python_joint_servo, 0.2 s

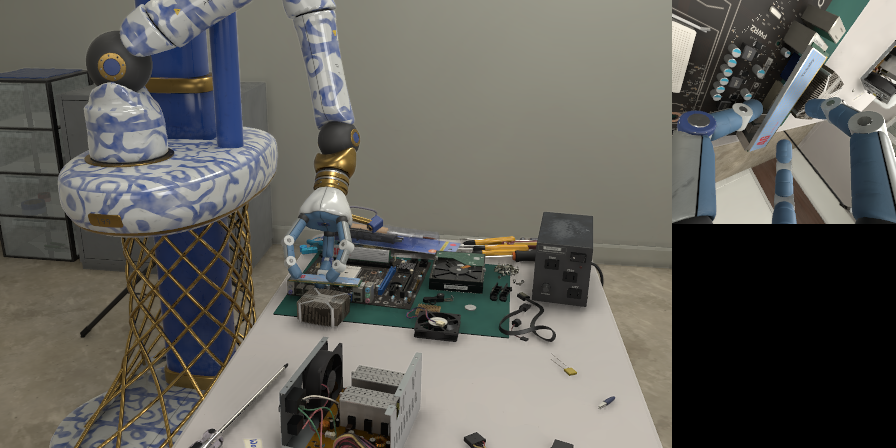R joints -105 53 -11 116 -64 37 159, 189 385 42, 67 -1 -74, 74 -1 67, 48, tips 0 -32 147, 28 16 147, -28 16 147. Torso joints 468. Camera 1198 653 497, -92 -21 -33, -22 98 -1
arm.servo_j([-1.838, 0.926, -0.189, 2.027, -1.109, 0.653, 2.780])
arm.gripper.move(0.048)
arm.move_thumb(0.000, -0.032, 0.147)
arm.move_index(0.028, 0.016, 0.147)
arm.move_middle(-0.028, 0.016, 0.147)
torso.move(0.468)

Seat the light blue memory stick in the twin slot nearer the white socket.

arm.servo_j([-1.830, 0.939, -0.192, 2.003, -1.108, 0.660, 2.768])
arm.gripper.move(0.046)
arm.move_thumb(0.000, -0.031, 0.147)
arm.move_index(0.027, 0.016, 0.147)
